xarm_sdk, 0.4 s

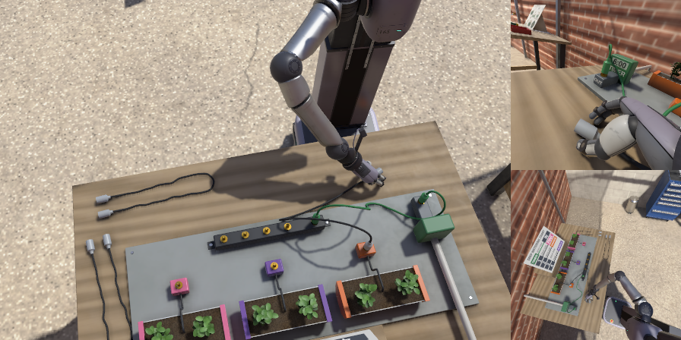R 472 -64 839, -27 49 -83, 87 49 0, 36, tips 13 15 105, 20 63 105, 5 64 106, -8 34 55. Base. Camera 1119 -522 2263, -44 4 -90, 11 99 0
arm.set_servo_cartesian([472.4, -64.0, 838.9, 179.9, -34.0, 119.1])
arm.set_gripper_position(383)
arm.move_thumb(12.9, 14.7, 104.6)
arm.move_index(20.2, 63.4, 105.4)
arm.move_middle(5.3, 63.8, 105.7)
arm.move_ring(-8.1, 33.6, 55.4)
base.move(0.0, 0.0, 0.0)

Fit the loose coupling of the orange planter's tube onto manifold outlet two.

arm.set_servo_cartesian([471.9, -62.9, 835.6, 179.9, -34.0, 119.0])
arm.set_gripper_position(285)
arm.move_thumb(12.9, 19.7, 104.6)
arm.move_index(20.2, 58.4, 105.4)
arm.move_middle(5.4, 58.7, 105.5)
arm.move_ring(-8.1, 33.6, 55.5)
base.move(0.0, -0.1, 0.0)
